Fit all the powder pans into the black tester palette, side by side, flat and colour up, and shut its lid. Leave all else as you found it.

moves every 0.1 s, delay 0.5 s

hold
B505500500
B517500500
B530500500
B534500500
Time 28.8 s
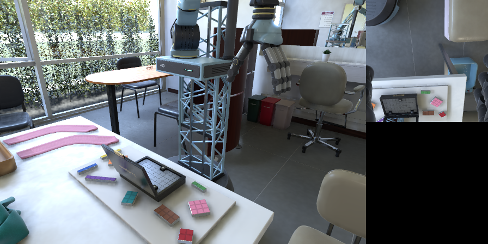C522 R562536426500600499569499427152t500408676i530590678m500590678r470590678e520399510

B526500500
hold
R502499502
hold
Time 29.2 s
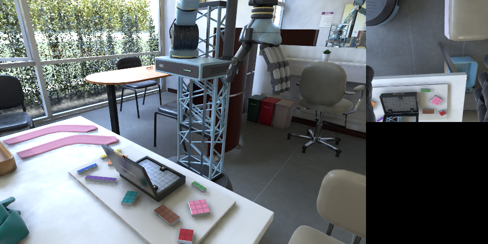C522 R558536422500600499569499427152t500408676i530590678m500590678r470590678e515399506

hold
hold
hold
hold
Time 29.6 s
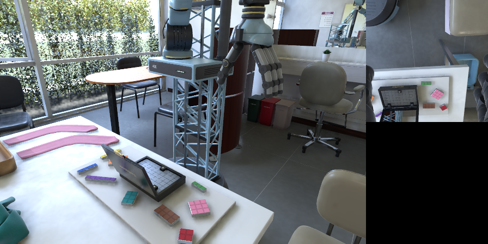C522 R553536417500600499569499428152t500408676i530590678m500590678r470590678e511399501

Ri500504498r500504498
Ri500515493r500515493
Ri500524487r500524487
Ri500528483r500528483
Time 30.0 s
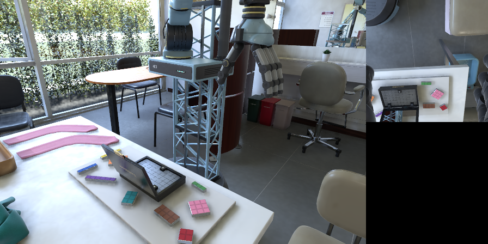C522 R553536417500600499569499427152t500408676i530590678m500590678r470590678e511399501

Ri500521485r500521485
hold
hold
Ri500502498r500502498
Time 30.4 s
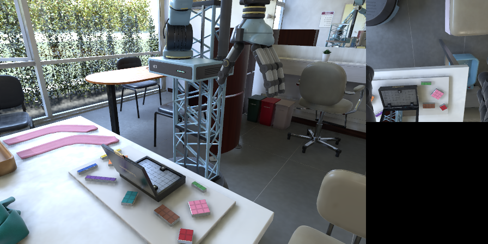C522 R553536417500600499569499427152t500408676i530603672m500590678r470603672e511399501

R499500500500501500500
R491499496500509500500
R480499490500519500500
R468498484500529500500
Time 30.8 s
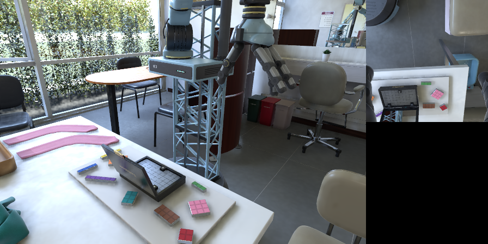C522 R553536417500600499569499427152t500407676i530624658m500590678r470624658e511399501

R461498480500536499500
R458497478500540499500
R456497478501541500500
R457497478500541500500
R457497477500541500500
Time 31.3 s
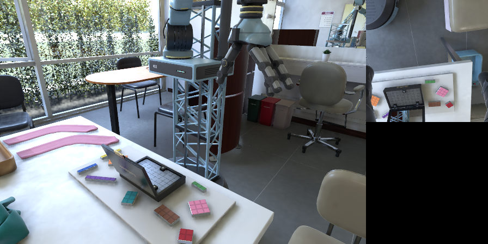C522 R548536414500600499555499417152t500407676i530624657m500590678r470624657e510399501

R456497478499541500500
R456497477499541500500
R456498478499541500500
R457497478499541500500
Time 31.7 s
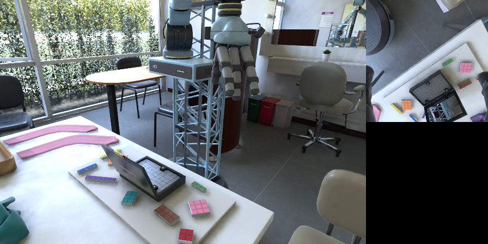C522 R531535406501600500503500400152t500407676i530624657m500590678r470624657e508401498

R456497478499541500500
R457497478499540500500
R456497477499540500500
R457498478499541500500e502513482
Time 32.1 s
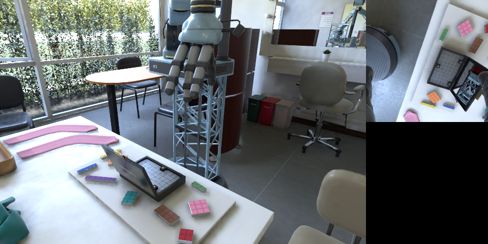C522 R514533396501600499447500415152t500407676i530624657m500590678r470624657e506403494

R456498478499541500500
R457498478499541501500
R457497478499540501500
R459498479499539501500
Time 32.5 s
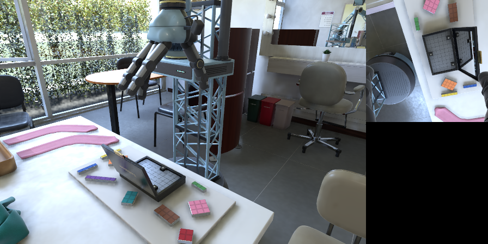C522 R496532387501600497409500458152t500407676i530624657m500590678r470624657e505407488

R464498481499534501500
R470498484499528501500
R478498489499520501500
R485499493500514501500
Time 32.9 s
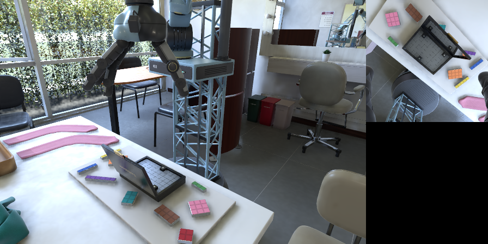C522 R479531378500600496401500515152t500407676i530624657m500590678r470624657e505413480

R492499497500508501500
R497500499
hold
hold
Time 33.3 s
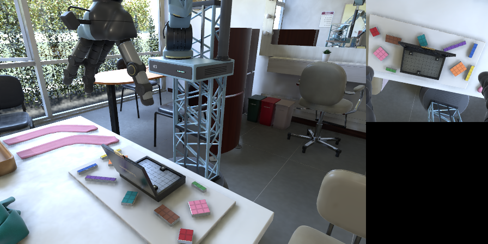C522 R465530371497600496418500557152t500407676i530624657m500590678r470624657e504419473

R499495504t500503500m500498500
R498490509t500506500m500494500
R497484515t500509500m500491500
R496482518500501499500t500510500m500490500
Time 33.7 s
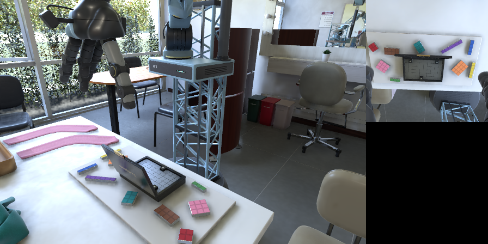C522 R462530369496600496424500565152t500407676i530624657m500590678r470624657e504420472

R495481519t500510499m500490499
R494482520t500509499m500490499
R494483520t500507500m500489500
R494484520501501500500t500506500m500489500
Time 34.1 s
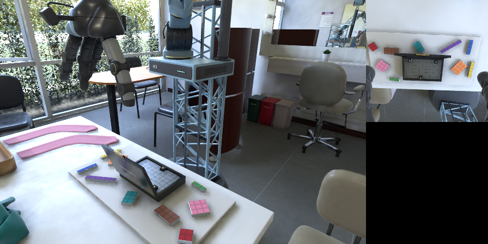C522 R462528371496600496424500565150t500412676i530624657m500586679r470624657e504417475

R493485521t500506500m500489500
R492486522t500507500m500489500
R491486522t500508500m500489500
R491488522501501499500t500508499m500488500
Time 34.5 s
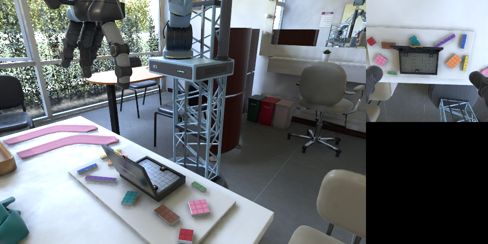C522 R460520379497600496424501565125t500424676i530624657m500572678r470624657e503411483

R490490523t500509500m500488499
R489493524t500509500m500488494
R488495524t500509500m500489489
R487497523501501500500t500509500m500489485
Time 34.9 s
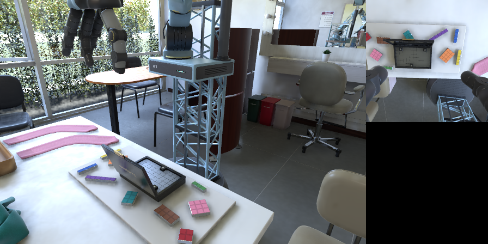C522 R457515388497600496425500566105t500430676i530624657m500559678r470624657e503405490

R486501522t500509500m500490488
R486505522t500509498m500490493
R486509521501500499500t500510493m500490497
R487512519t500511488m500491499
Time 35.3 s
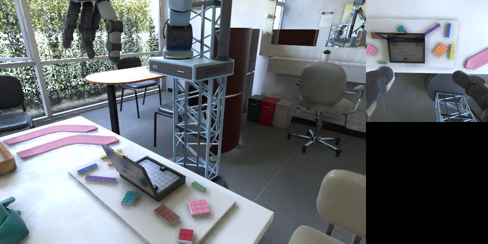C522 R453511397498600497426501567081t500440676i530624657m500544675r470624657e501401497

R487515516t500511484m500490500
R487518514t500511488m500495500e499502497
R488520512501500500500t500510493m500495500
R489522509t500508498
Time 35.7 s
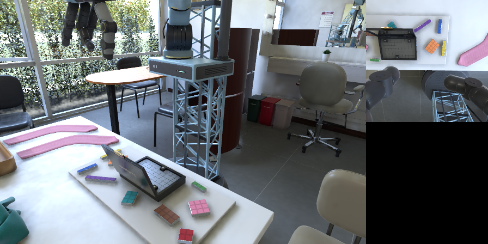C522 R447512406498600497426500567057t500450675i530624657m500531661r470624657e498398502

R490524507t500506500
R490524506t500505500
R491524504t500506500
R492525503t500506500
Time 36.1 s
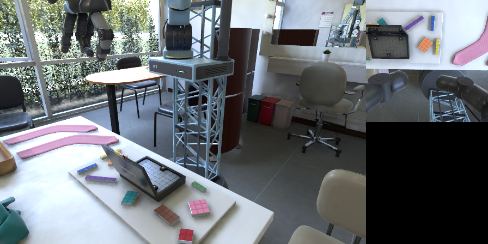C522 R442518412499600498426501567033t500465659i530624657m500521660r470624657e497399501

R493526503500500499500t500505500
R493525501t500505500
R494526500t500501499i500498502m500497499r500498502
R494526499t500501500i500501500m500499500r500501500
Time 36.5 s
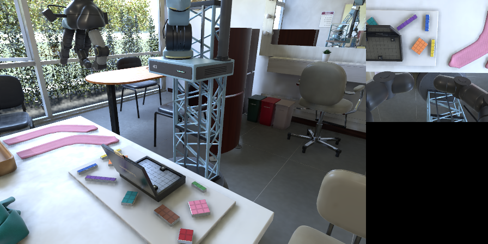C522 R438528415499600499426500567024t500472658i530624657m500519660r470624657e495401497

R495526498
R495525497500500500500t500502500m500501500
R496526497
R496526497
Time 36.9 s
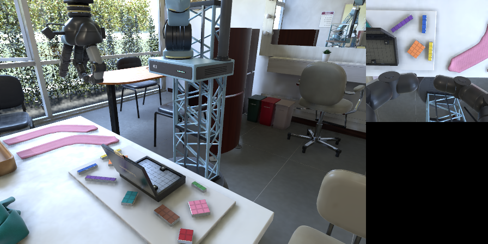C522 R435538415500600499426500567018t500478658i530624657m500519660r470624657e492405491

R496526496
R496525496
R497526495
R497525495
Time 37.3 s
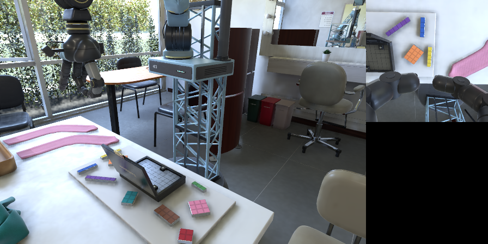C522 R433549414500600500426500567016t500478658i530624657m500518660r470624657e490410484

R498525494
R498525494500500500500
R498526494
R498526494
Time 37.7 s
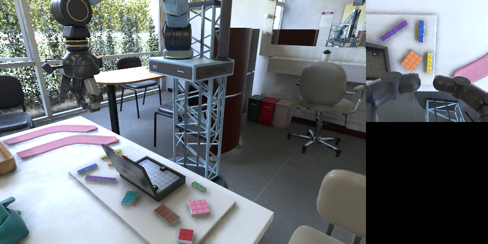C522 R431560413500600500426500567015t500479658i530624658m500518660r470624658e487415478

R499526494
R499525493
R499525493
R499525494
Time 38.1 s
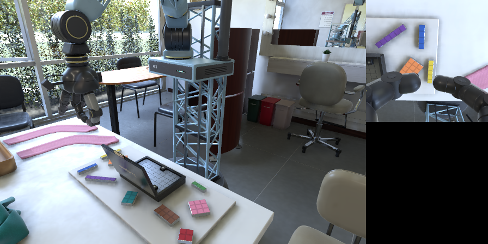C522 R430570410500600500426500567015t500479658i530624658m500518660r470624658e485421472

R499525494
R500524493
R501521495
R500517496
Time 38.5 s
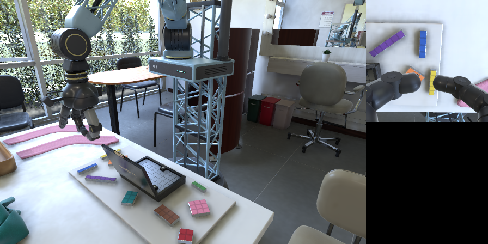C522 R430580407500600500426500567015t500479658i530624658m500518660r470624658e482428466

R499511498
R500508499
hold
hold
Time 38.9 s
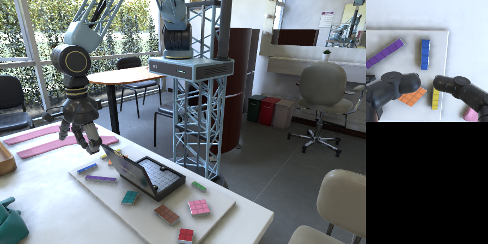C522 R430590405500600500426500567015t500479658i530624658m500518660r470624658e480435461

hold
hold
R499510500
R498520499
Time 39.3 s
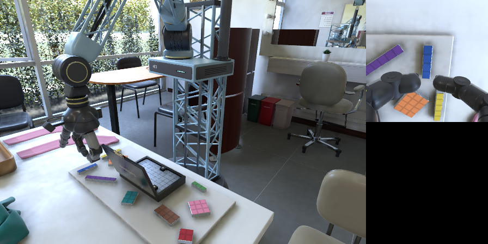C522 R430595404500600500426500567015t500479658i530624658m500518660r470624658e479438459

R498522500
R499515500t500501500i500501499m500499500r500501499
R500508501t500501499i500500499m500498499r500500499
R500505500t500502499i500497502m500497499r500497502
R500502500t500503500i500502498m500498500r500502498
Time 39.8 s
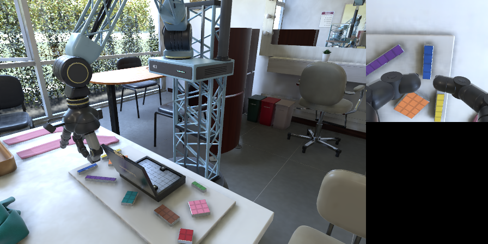C522 R430597404500600500426500567015t500479658i530624658m500518660r470624658e478440457

Rt500504501m500496501
Rt500504501m500496501
R500500500t500504500m500496500
Rt500500499i500503497m500499500r500503497
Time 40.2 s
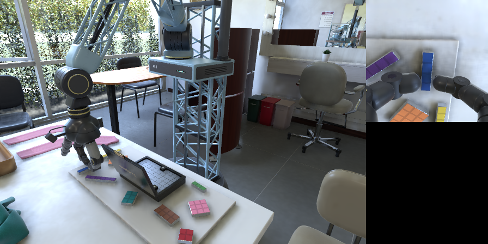C522 R429603404500600500426500567014t500480658i530622659m500517659r470622659e477443456

Rt500501498i500501499m500497498r500501499
Ri500498501r500498501
R500499500i500498502r500498502
R500495500i500498501r500498501
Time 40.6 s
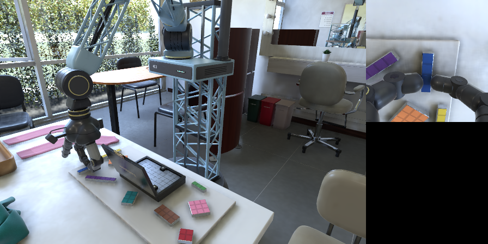C522 R429603404500600500426500567008t500483658i530622660m500514660r470622660e477443456

R502489501
R511484509i500500499r500500499
R524481517
R539479519
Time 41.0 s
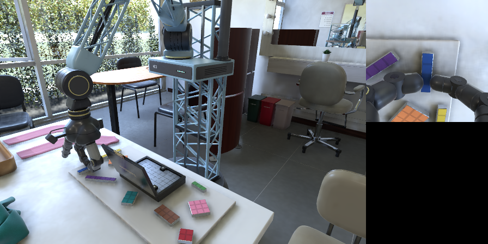C522 R429603404500600500426500567008t500483658i530618663m500514660r470618663e477443456

R551480515
R559485505
R562490494
R561494481
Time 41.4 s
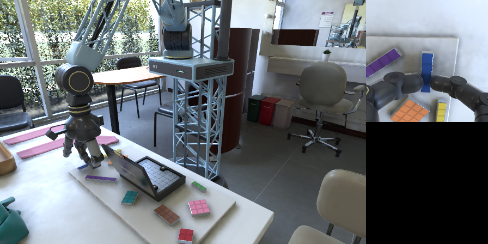C522 R432599406500600500426500567008t500483658i530612667m500514660r470612667e480437459

R558498472
R553501464501499500500
R549503460501498500500
R545503456500497500500
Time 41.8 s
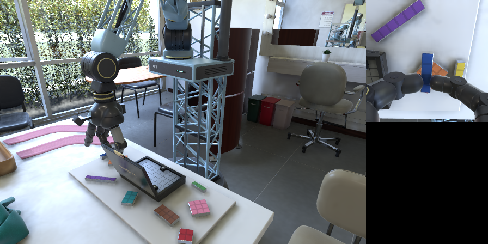C522 R452592410500600499426500567008t500483658i530611668m500514660r470611668e495428464

R541503456499497499500
R535503460499498499500
R527503467
R517506480
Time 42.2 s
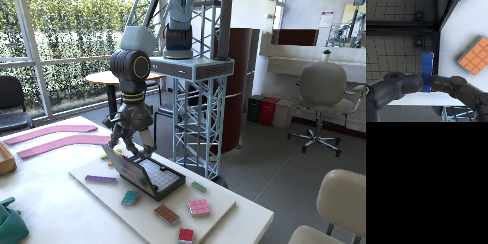C522 R475591398500600500426500567008t500483658i530611668m500514660r470611668e511433462

R509509490
hold
R501502499
hold
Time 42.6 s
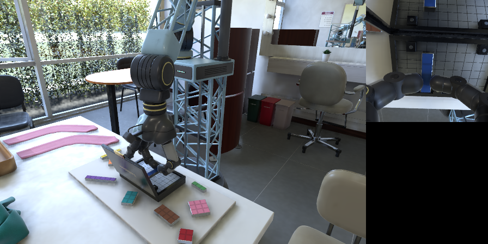C522 R491592382500600501424500564008t500483658i530611668m500514660r470611668e519442457

hold
hold
hold
hold
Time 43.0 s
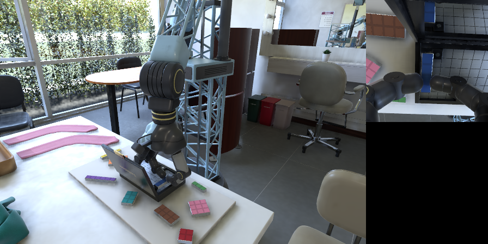C522 R495595378500600500423500564008t500483658i530611668m500514660r470611668e520445456

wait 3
R500500500
R501502500
R501504501
R500505501
hold
R499502500
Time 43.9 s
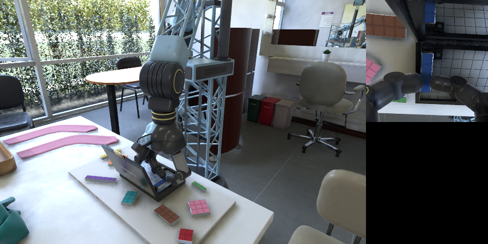C522 R495595378500600500423500564008t500483658i530611668m500514660r470611668e520444456

R500502500
R500503500
R500503500
hold
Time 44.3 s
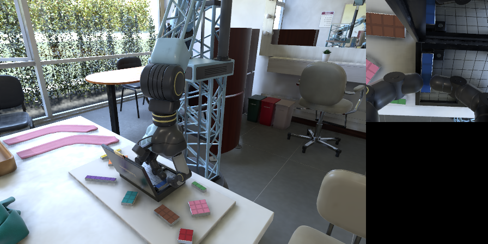C522 R495597378500600500423500564008t500483658i530611668m500514660r470611668e520445455

R499502500
R498501500
hold
hold
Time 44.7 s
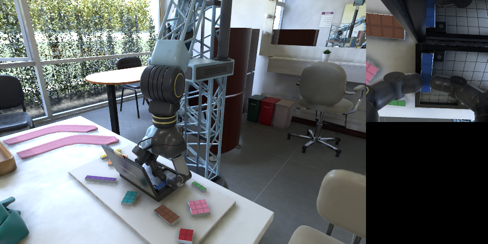C522 R495598378500600500423500564008t500483658i530611668m500514660r470611668e520446455

hold
Rt500501500i500504498m500499500r500503498
Rt500499500i500501500m500499500r500501500
Rm500501500
Ri500498501
